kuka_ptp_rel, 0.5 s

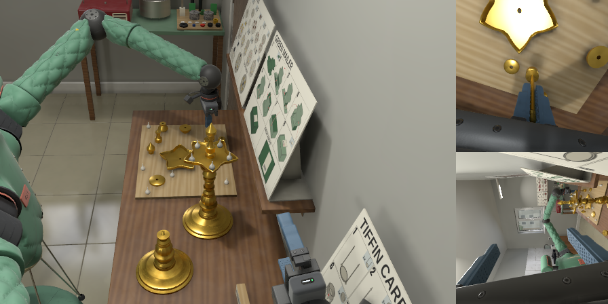R joints 128 79 -98 62 0 98 -160, 625 -749 533, 15 99 7, 17 4 -99, 110. L joints 122 39 -121 97 113 -78 42, 816 206 129, 0 0 -100, 12 99 0, 8. Torso joints 465. Camera 338 -1176 1087, 31 74 -59, 94 -34 5

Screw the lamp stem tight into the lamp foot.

R: PTP_REL {A1 -0.02, A2 -0.02, A3 -0.02, A4 0.07, A5 -0.02, A6 -0.07, A7 -0.02}
L: PTP_REL {A1 5.64, A2 -4.14, A3 1.89, A4 3.92, A5 5.42, A6 -1.61, A7 15.32}
L: GRIP(0.4)
